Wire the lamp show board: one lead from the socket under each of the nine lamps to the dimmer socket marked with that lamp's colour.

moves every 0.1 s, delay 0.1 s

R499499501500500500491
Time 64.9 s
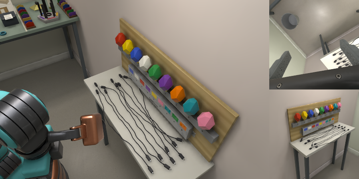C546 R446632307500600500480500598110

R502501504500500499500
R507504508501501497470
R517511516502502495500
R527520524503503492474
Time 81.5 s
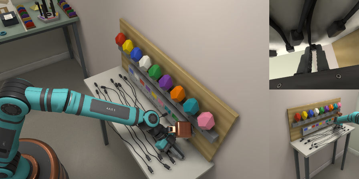C546 R553727366569556454558494581011

R473451489496491502500
R475446488494486504500
R481444490493482504500
R489448495492480504500
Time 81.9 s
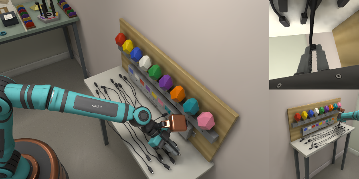C546 R544711362573556460548500587011

R497456501491479504500
R503467507490478503500
R505476512489478503500
R502482513489478502500
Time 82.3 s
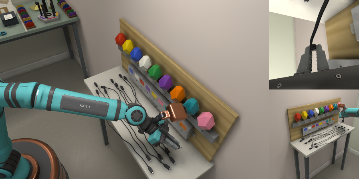C546 R543696363579556473525512596011

R496486513489478501500
R489489511490478500500
R484490510490478500500
R484492509490479499500
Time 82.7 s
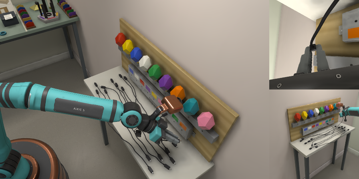C546 R542692367583554487499524597011

R487495510490480499500
R491497512491480498500
R497503517491480498500
R502508522491480497500
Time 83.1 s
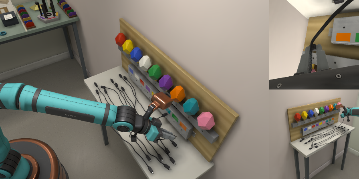C546 R538691370585552502477536590011

R506516530491480497500
R507525539492481497500
R504533547493484497500
R500538551495488497500
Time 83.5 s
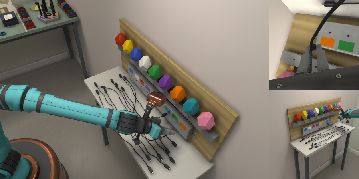C546 R540698381585550516458546579011

R497537549497492498500
R496534544498495499500
R499524533
R501514523
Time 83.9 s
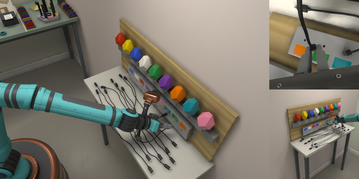C546 R539711398585549522453550573011

hold
R501500505
hold
hold
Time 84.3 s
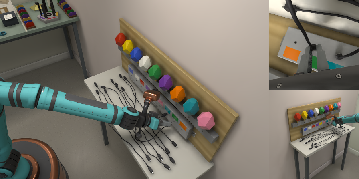C546 R540713402584549522452550572011

R499499500
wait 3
R503499502500500499500
R506499504
R508500505500499499500
